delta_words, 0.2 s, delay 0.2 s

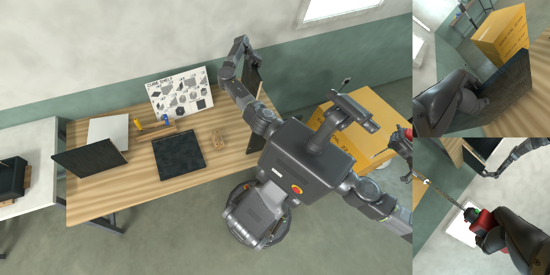R 879 854 524, 51 0 86, -86 0 51, 0, tips 16 34 121, 19 53 123, 5 39 114, -12 47 120, -28 90 109. L 298 1005 1122, -1 100 0, -100 -1 -5, 8, tips 17 -32 124, 21 -56 125, 1 -54 125, -12 -52 120, -27 -50 108. Base. Camera 2033, -1 86 51, 100 2 0

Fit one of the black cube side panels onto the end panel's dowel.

R right 0 tipaway 0t499529488i501482492m500496497r501496499l500502499 L up 29 tipaway 0 close 8t503455474i498528485m503514493r500502499l500501500 B500500500
